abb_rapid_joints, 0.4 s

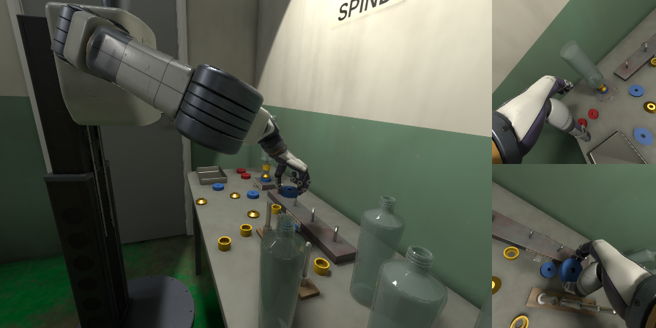R joints 66 42 -91 109 31 -70 79, 546 -134 885, -1 0 -100, 100 0 -1, 46, tips 15 16 124, 23 77 125, 5 76 125, -10 43 56, -22 42 51. L joints 74 89 -79 134 58 -62 53, 439 340 1033, 0 0 -100, -100 0 0, 96, tips 15 12 123, 21 -106 124, 4 -106 125, -13 -107 122, -28 -104 102. Torso joints 749. Base. Camera 304 -748 1166, 15 94 -30, 99 -15 4
T_ROB_R: MoveAbsJ [66.5,41.7,-90.9,108.8,31.5,-69.8,78.8], vmax, fine, tool0;
T_ROB_R: g_MoveTo 45.6;
T_ROB_R: Set_thumb [14.9,16.1,124.2];
T_ROB_R: Set_index [23.1,77.1,125.2];
T_ROB_R: Set_middle [5.5,76.2,125.0];
T_ROB_R: Set_ring [-10.1,42.9,55.8];
T_ROB_R: Set_little [-21.8,41.6,51.2];
T_ROB_L: MoveAbsJ [74.5,89.5,-79.0,134.1,57.9,-61.9,52.8], vmax, fine, tool0;
T_ROB_L: g_MoveTo 96.0;
T_ROB_L: Set_thumb [15.1,12.0,123.1];
T_ROB_L: Set_index [21.1,-105.7,124.2];
T_ROB_L: Set_middle [4.0,-106.2,125.3];
T_ROB_L: Set_ring [-12.5,-106.9,121.6];
T_ROB_L: Set_little [-28.2,-104.4,102.2];
Set_torso [749.0];
Set_base [0.0,0.0,0.0];

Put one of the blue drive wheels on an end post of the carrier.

T_ROB_R: MoveAbsJ [68.5,41.0,-90.2,88.6,39.8,-54.7,64.5], vmax, fine, tool0;
T_ROB_R: g_MoveTo 31.0;
T_ROB_R: Set_thumb [18.0,52.8,113.1];
T_ROB_R: Set_index [21.6,57.2,121.0];
T_ROB_R: Set_middle [5.2,58.4,119.8];
T_ROB_R: Set_ring [-10.2,43.2,55.6];
T_ROB_R: Set_little [-21.4,41.6,51.2];
T_ROB_L: Set_thumb [15.0,12.0,123.1];
Set_base [-0.2,-0.1,0.0];
